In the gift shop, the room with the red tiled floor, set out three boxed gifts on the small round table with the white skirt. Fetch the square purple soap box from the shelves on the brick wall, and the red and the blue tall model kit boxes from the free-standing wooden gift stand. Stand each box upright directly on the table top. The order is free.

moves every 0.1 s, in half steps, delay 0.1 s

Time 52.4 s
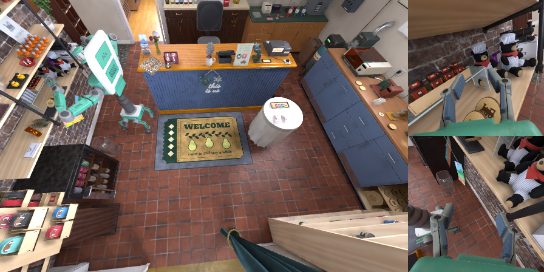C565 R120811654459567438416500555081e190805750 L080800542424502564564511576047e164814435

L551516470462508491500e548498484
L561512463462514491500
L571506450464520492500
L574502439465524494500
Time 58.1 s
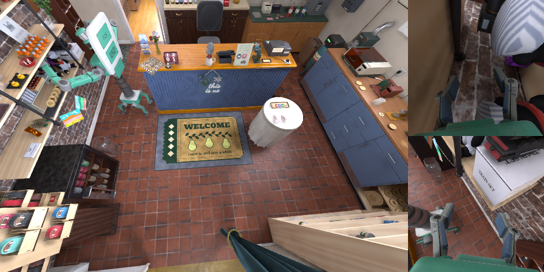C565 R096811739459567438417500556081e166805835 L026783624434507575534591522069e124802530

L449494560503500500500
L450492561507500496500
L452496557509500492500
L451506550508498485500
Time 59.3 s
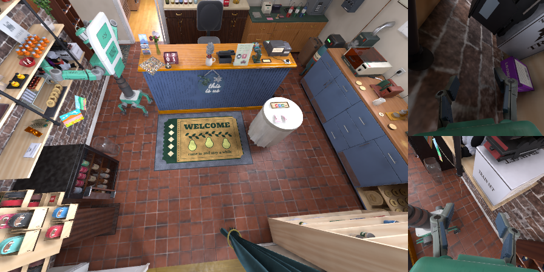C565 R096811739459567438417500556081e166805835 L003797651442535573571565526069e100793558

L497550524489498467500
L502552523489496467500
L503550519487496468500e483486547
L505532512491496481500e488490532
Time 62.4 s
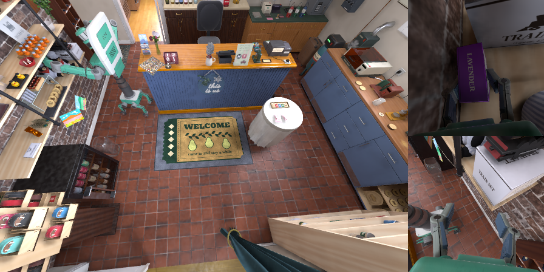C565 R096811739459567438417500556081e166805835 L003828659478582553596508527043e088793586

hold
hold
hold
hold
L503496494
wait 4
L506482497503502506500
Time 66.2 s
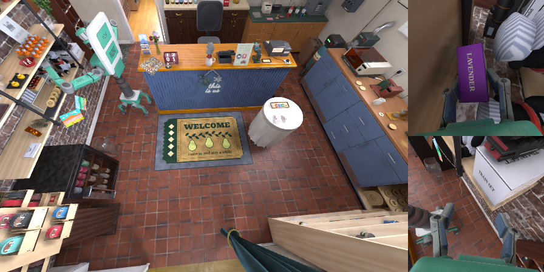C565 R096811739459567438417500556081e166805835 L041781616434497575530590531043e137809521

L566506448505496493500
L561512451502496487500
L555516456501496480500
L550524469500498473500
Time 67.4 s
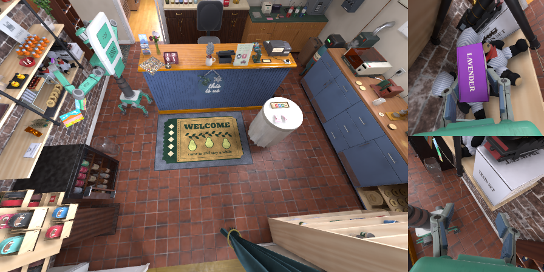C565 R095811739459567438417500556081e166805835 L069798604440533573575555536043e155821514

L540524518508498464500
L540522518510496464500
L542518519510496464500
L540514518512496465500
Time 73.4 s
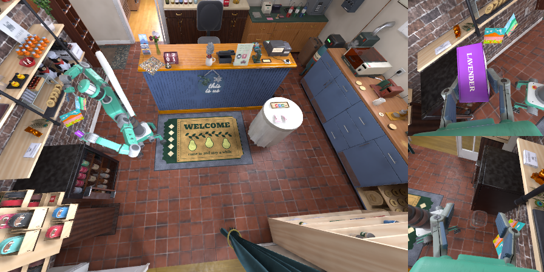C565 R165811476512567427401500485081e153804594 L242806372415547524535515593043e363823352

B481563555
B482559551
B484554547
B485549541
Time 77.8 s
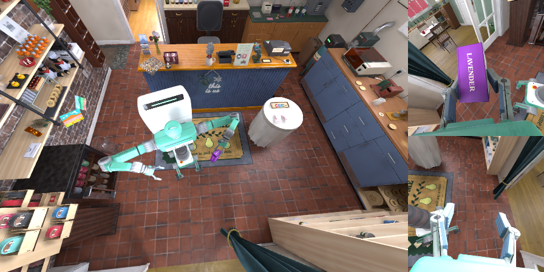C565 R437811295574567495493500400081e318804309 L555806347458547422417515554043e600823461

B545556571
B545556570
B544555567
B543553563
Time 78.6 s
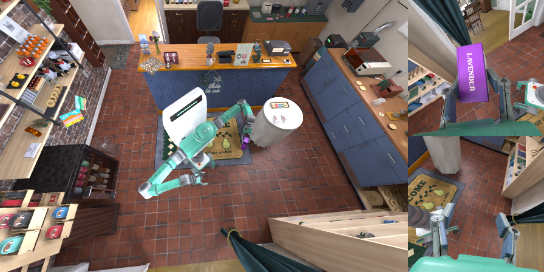C565 R527810291571567521529500404081e411804263 L619805382488547412404515522043e623823504

B522523531
B515516522
B508508512
B505503505
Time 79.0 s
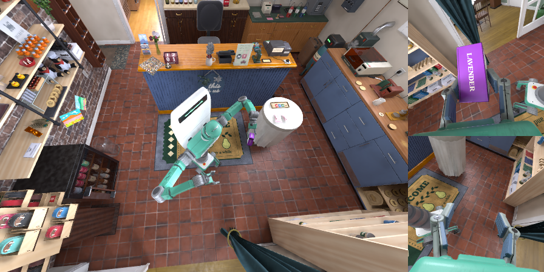C565 R544810294569567526535500406081e429805258 L630805390494547412402515515043e625822512

B508503508
B517506516
B528511526
B537516534
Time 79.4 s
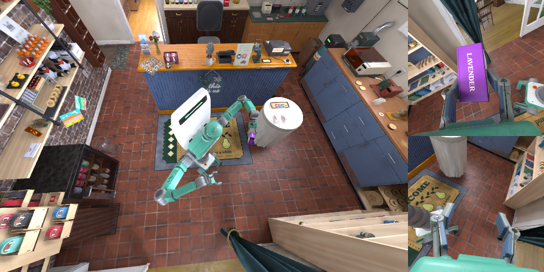C565 R552811292569566529539500408081e442805252 L634805391498547412402516511043e626822515

B545520542
B552522549
B558524555
B562526559
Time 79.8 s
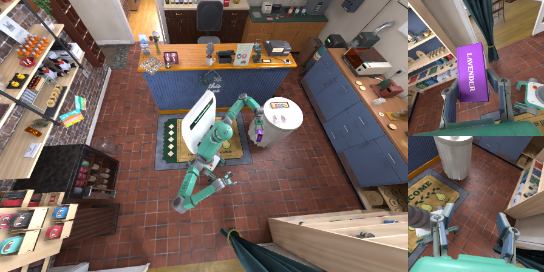C565 R588810294564567538551500414081e484803238 L656805404509547412401515498043e630823524

B565528563
B566528564
B566528564
B565528563
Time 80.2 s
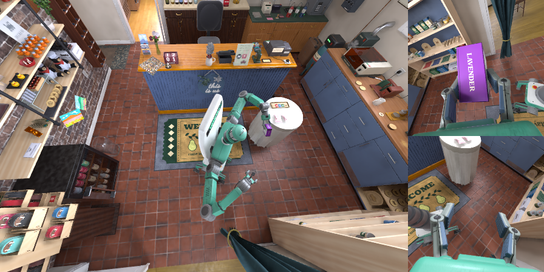C565 R633811301556567549566500425081e543802229 L680805421525547415403516480043e633824536

B562528560
B558525556
B554522551
B546519544
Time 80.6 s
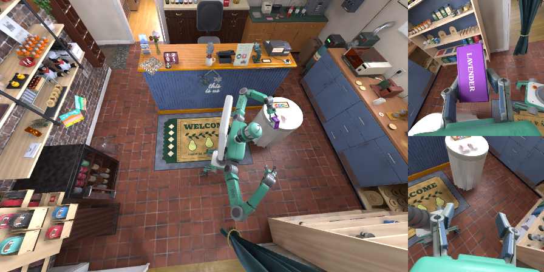C565 R673810317547567557577500436081e595802230 L700805443538547420408515464043e634824547

B538516537
B530512529
B520507520
B511504510
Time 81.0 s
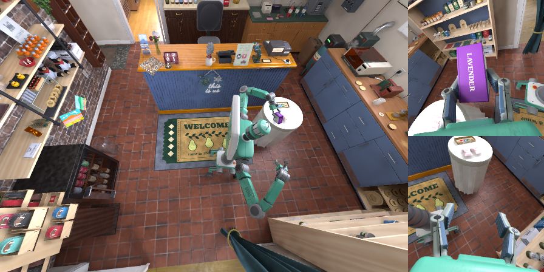C565 R693811327542567561582500443081e622803233 L709805455545547424411515457043e634823553

hold
hold
hold
hold
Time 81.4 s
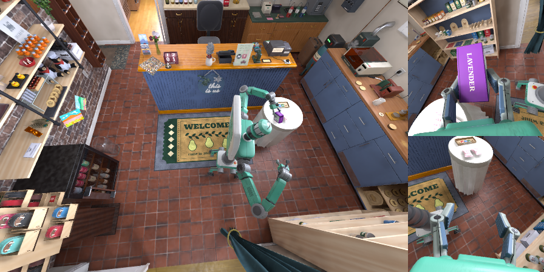C565 R694810327542567562583500444081e624803233 L708805455546547425412516456043e635823553

hold
hold
hold
hold
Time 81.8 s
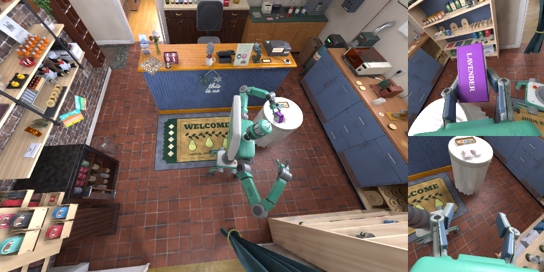C565 R694810327542567562583500444081e624802233 L709805455546547424411516456043e634823553

hold
R522532515489496488500 L518524535501486504500
R548564527480494475500 L538546566504470510500
R563582534475492469500 L551558586504462513500
R563580534475492469500 L552558585504462513500
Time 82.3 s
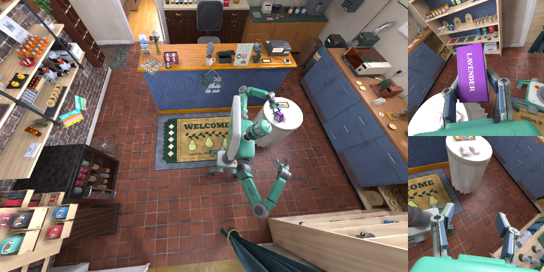C565 R700819330547567557584487447081e629800235 L714811463553550432417512445043e631828554

R561580531475492469500 L550556582504462513500
R559582530473494467500 L548558580504462513500
R561582529473494467500 L548558583504462513500
R559580530473494467500 L548560583505462512500
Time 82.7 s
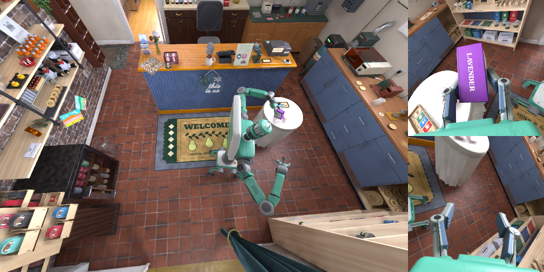C565 R713835336559565548580460456081e642796241 L724823479564557448433506426043e628832554

R557580530475494469500e564526520 L550560582505462512500
R551580529476494468500 L548562580504462513500
R544580528475494466500 L548566580504462513500
R537578529475496466500 L547568582505462512500
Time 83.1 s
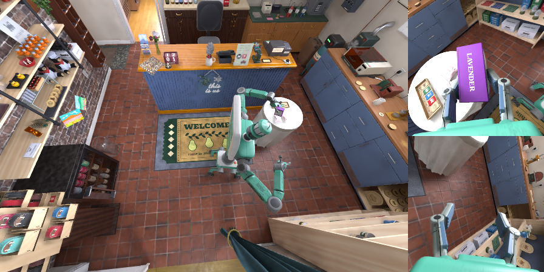C565 R725851341570559540571436469081e658800248 L735835496569565468455503411043e628832554

R527574530476496465500 L546568580505464512500
R520574528476496465500 L547570579504464513500
R511572525478498466500 L546572577504464513500
R506570524479498465500 L546574577505464512500
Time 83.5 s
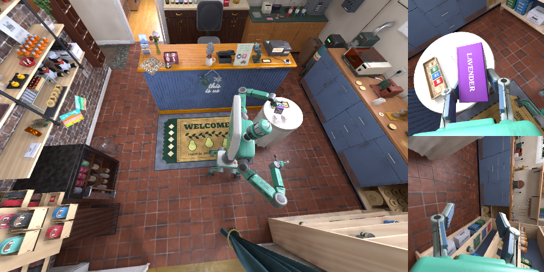C565 R730866347582547533554417484081e672812255 L745849512569572487479503402043e632830554

R502570526479498465500e541588528 L544576576505466512500
R499570525479498465500e537586529 L544578573505466512500
R499568525479498465500 L542580570504466510500
R497562524480498466500 L540582569504468510500
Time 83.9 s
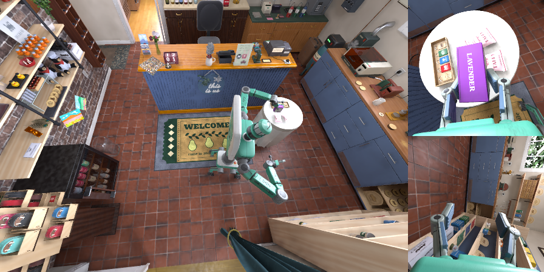C565 R731880351591531528532405498081e682828264 L754865527563578506503505400043e641826552

R496540517486500478500 L539584567504468510500
R497516508 L537584561504470510500
L524576538503482506500
L509564513
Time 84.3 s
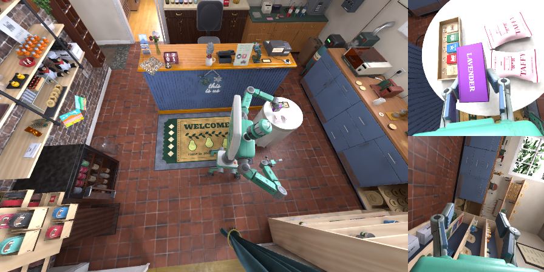C565 R731887354594521526520402506081e685834269 L762882540554582521524509403043e652823549

L500548500
R499500501 L499536499
L499524501
L499516501500500500526
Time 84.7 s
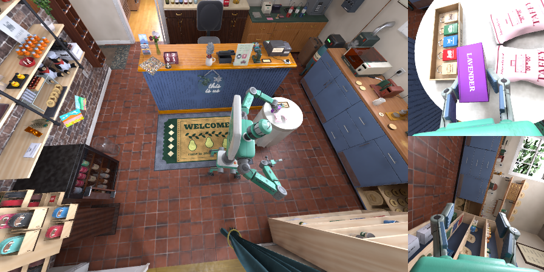C565 R731887354594521526520402506081e685834269 L763892541554582521524509403043e654823548

L499510501
hold
hold
hold
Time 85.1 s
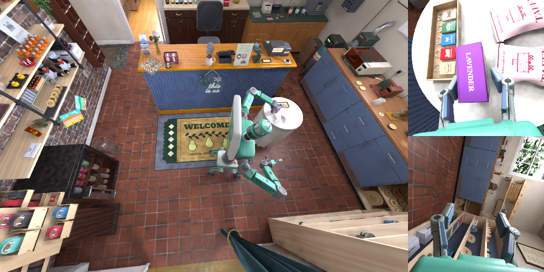C565 R731887354594521526520402506081e685834269 L763893541554582521524509403069e655824548

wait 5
R498502504 L498504504
R500504506 L500506506
hold
L500504503
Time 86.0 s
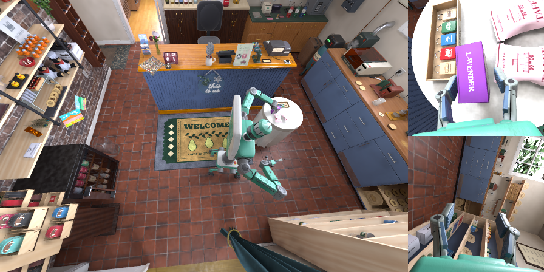C565 R731887354594521526520402506081e685834269 L763893541554582521525509404069e655824548

hold
hold
L489476499
L479448495501502499500
L475434487509510495500
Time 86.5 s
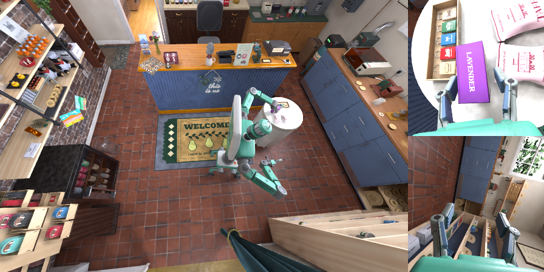C565 R732888354594521526520402506081e685834269 L762890541554582521524509403069e651823549

L477444480519520491500
L480460466525524489500
L483474451525526489500
L485484436525528489500
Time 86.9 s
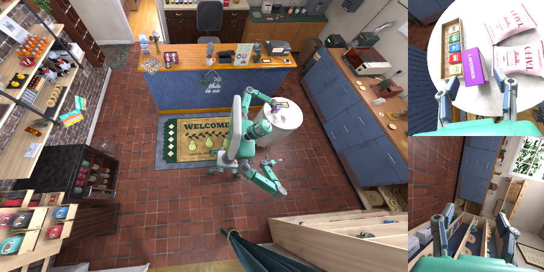C565 R731887354594521526520402506081e685834269 L757879535562575524512521403069e644825551

L485492430523528487500
L485500427523526487500
L485504424523528487500
L486508421523528487500e523500495
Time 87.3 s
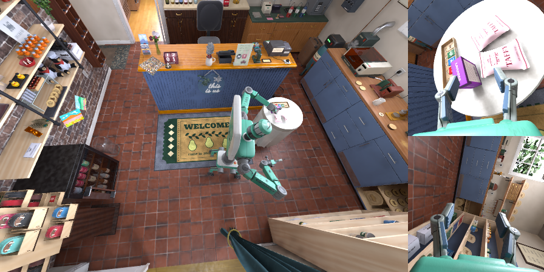C565 R731887354594521526520402506081e685834269 L754877520573565523496538407069e644826552

L486508421523528487500
L484510423523528487500
L484508423523528487500
L484510423522528486500
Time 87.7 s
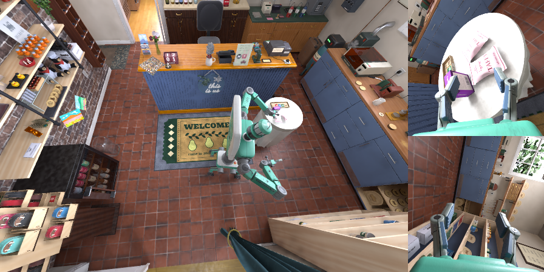C565 R731887354594521526520402506081e685834269 L751879503582554518483554417069e648826551

L485510424523528487500
L485510424523528487500
L485510424523528487500
L484512426523528487500
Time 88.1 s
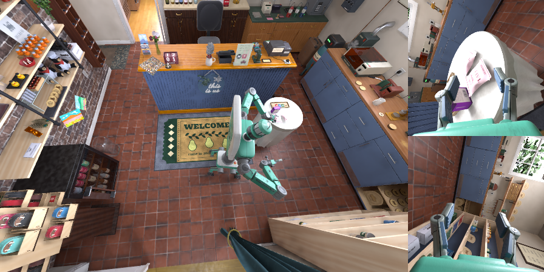C565 R731887354594521526520402506081e685834269 L749880487590543509474569432069e656826548

L484512426523528487500
L484512426523528487500
L484510426523528487500e566502462
L483510424523528487500e567504458
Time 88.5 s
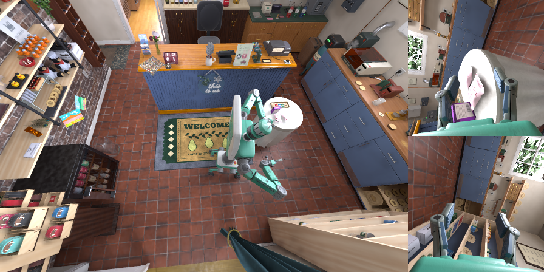C565 R731887354594521526520402506081e685834269 L745882471594534498469581451069e666826543

L484510426523526487500e569502457
L484512426523528487500
L482512427523528487500
L482512427523528487500
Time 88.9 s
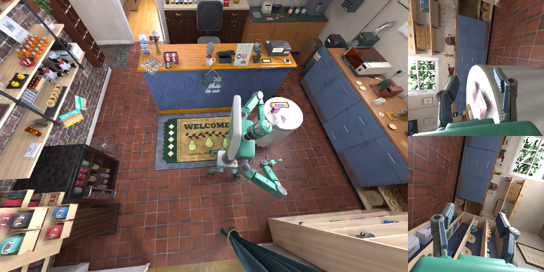C565 R731887354594521526520402506081e685834269 L742884455595527485470591472069e676827535

L482512427522528488500
L484512426523528487500
L482512427523528487500
L482512427523528487500
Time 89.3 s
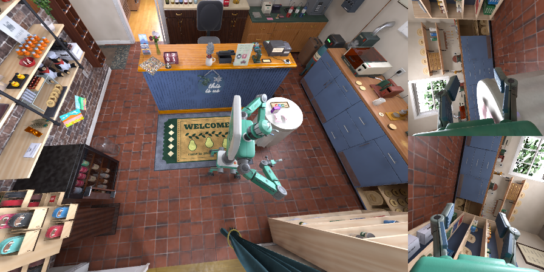C565 R731887354594521526520402506081e685834269 L739886439593522470475597493069e687827526

L485512433522524488500
L489508458515516492500
L495504486
hold
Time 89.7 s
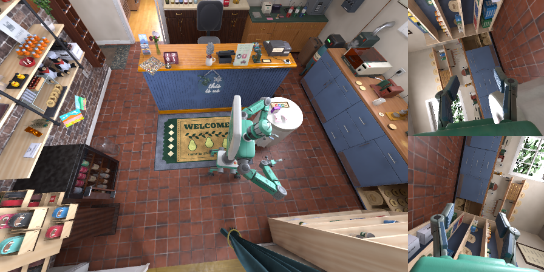C565 R731888354594521526520402506081e686834269 L737888427589520460482598509069e693827519

L498500504
hold
hold
B502500498
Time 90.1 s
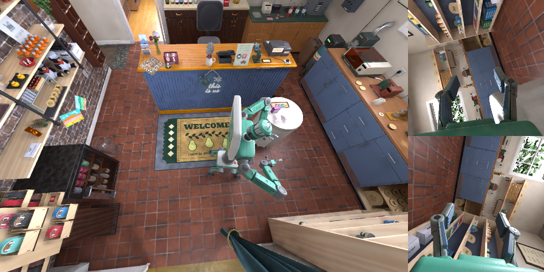C565 R731887354594521526520402506081e686834269 L737888428589520460481598509069e693827519

B508501494
B517502487
B526502479
B535503471
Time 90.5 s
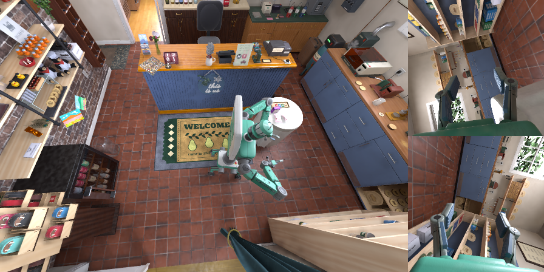C565 R736887350595521522520402505081e687834267 L744887423588520457482598509069e703827516

B543503465
B551503459
B557503453
B563504448
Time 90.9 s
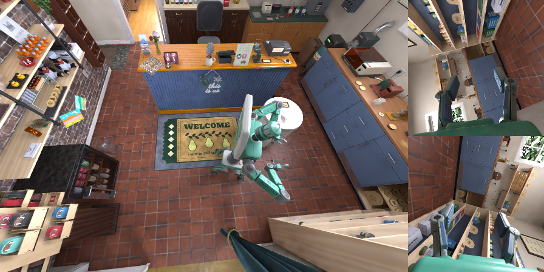C565 R750887336597521512521402503081e692834258 L766888407582520447483598511069e736827504

B567504445
B571503442
B573503440
B574503439
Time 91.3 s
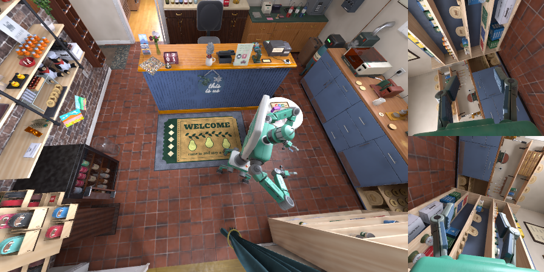C565 R768887312598521496521402499081e698834245 L795888380572520434485598514069e782827480

B574503439
B573503439
B570504444
R487494501500500497500 B567504445
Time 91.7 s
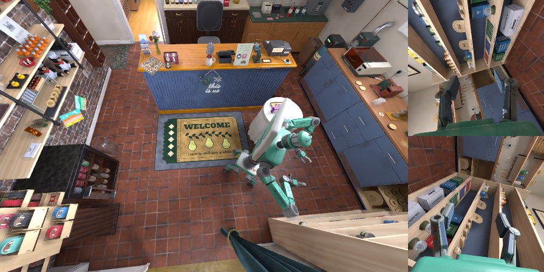C565 R783888284595521479521402496081e700834230 L821888347560521423487598516069e825826447

B562503449
R499500501 B556503453
B550503459
B542503465
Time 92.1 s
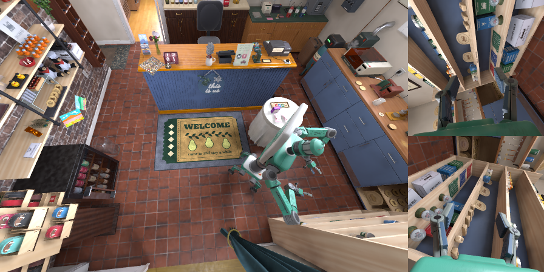C565 R789888260592521466520402493081e701835218 L836888317549521415490598518069e854826416

B534503471
R500498506 B525503478
B517502486
B508501494
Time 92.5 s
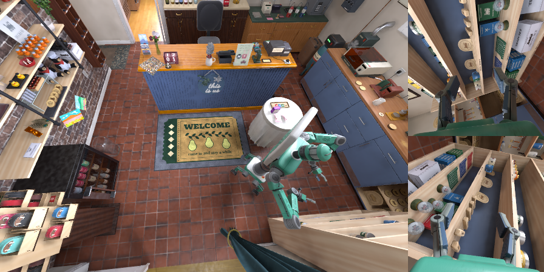C565 R792888249589521460519402492081e701835212 L842888302543521412491598519069e866826400

B504503495
B505510490
B509519482
B514527474
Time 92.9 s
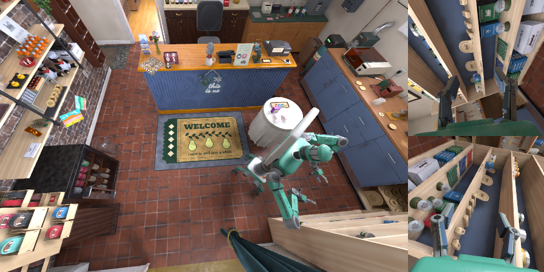C565 R792888247588520458518402491081e701835214 L844887299541520411492598519069e872826397

B520535467
B525542459
B528547453
B531551448
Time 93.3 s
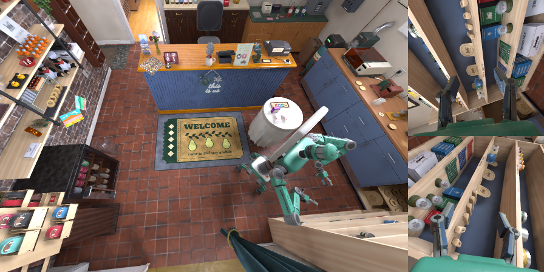C565 R799888247583521448518402490081e705835222 L857888293531520407494598519069e894827386

B534555443
B536558439
B538561437
B539563436
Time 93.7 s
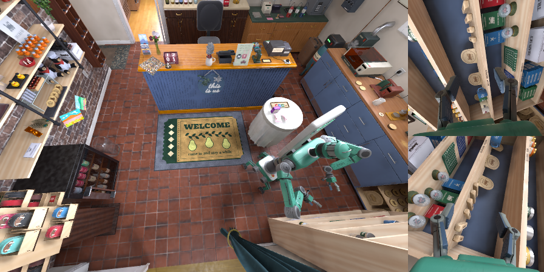C565 R806888240573521435515402486081e708835233 L871888276514520403497598520069e923826360

B539564436
B537563436
B535561437
B534557441
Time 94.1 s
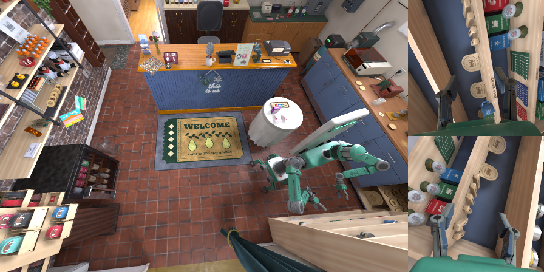C565 R815888234560521423514402484081e715835244 L885888257497520402500598520069e950826330

B533553446
B529548453
B526543458
B522538463
